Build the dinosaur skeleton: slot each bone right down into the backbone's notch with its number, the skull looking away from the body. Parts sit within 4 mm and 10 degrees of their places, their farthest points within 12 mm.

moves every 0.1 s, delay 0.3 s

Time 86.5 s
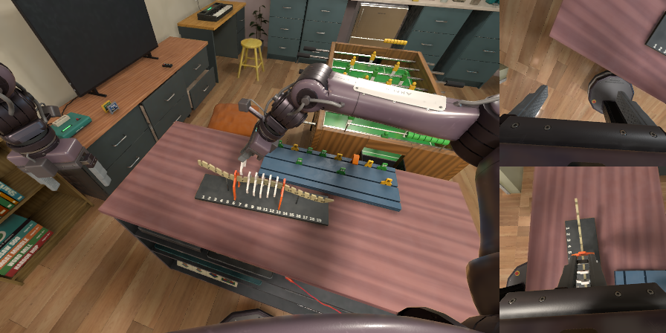C550 R498618357449585513525500597017e597552306 L402608326500600500599500510110e383526255 E493550

hold
hold
R502500498
R503500498
hold
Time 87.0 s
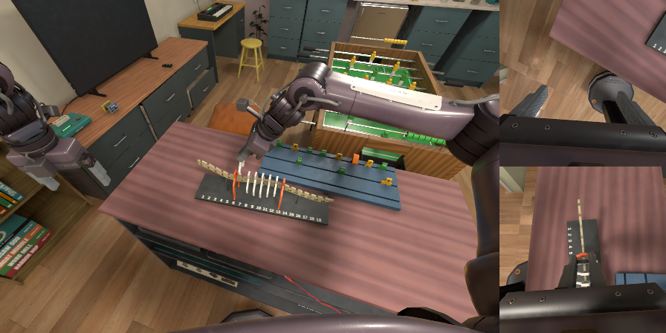C550 R498618357449585512523500597017e596553307 L402608326500600500599500510110e383526255 E493550

hold
hold
R501506499
R501515499e498503503
R501529499
R502538499
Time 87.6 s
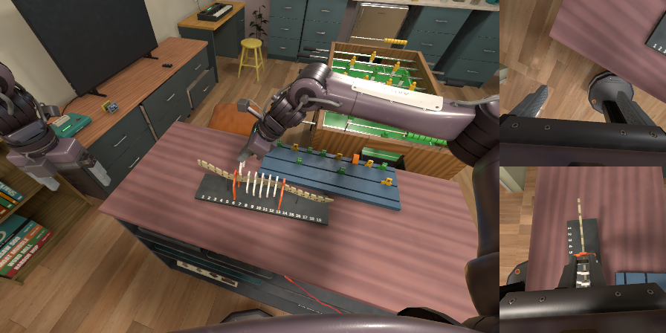C550 R498618357449585512523500597017e596553307 L402608326500600500599500510110e383526255 E493550

R502531498
R501516499
R501509499
R502508498
R503506498
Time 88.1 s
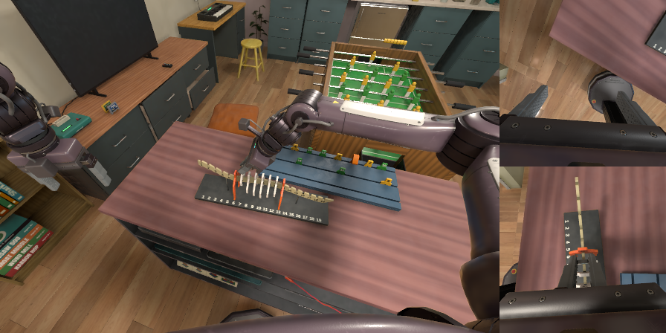C550 R498633357448585512523500597017e595558307 L402608326500600500599500510110e383526255 E493550

R503505498
R502505499
R502507499
R502507499
R501505499
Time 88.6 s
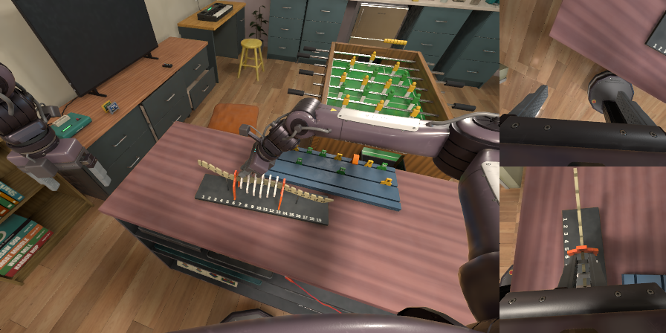C550 R498637357448584513523499597017e595561307 L402608326500600500599500510110e383526255 E493550

R502503499
hold
hold
hold
R502502499499500499511
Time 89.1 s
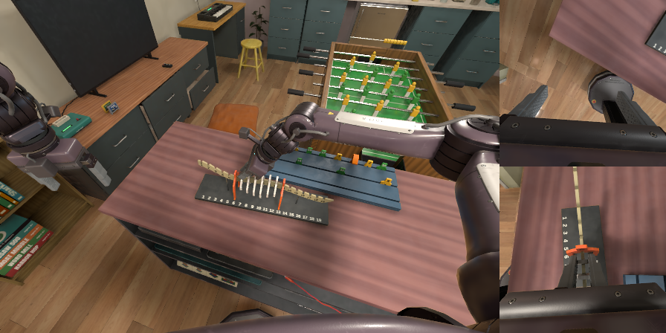C550 R498640357448584513523499597017e594562307 L402608326500600500599500510110e383526255 E493550

R502501499499500499515
hold
hold
R501499499
R500497499
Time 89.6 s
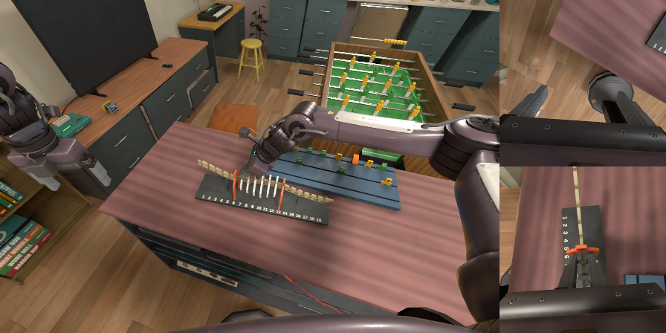C550 R498640357448585512523500597017e594562307 L402608326500600500599500510110e383526255 E493550

R500492498
R502486498
R508481499500504500500
R515479500500508501500
R528485500500513500500
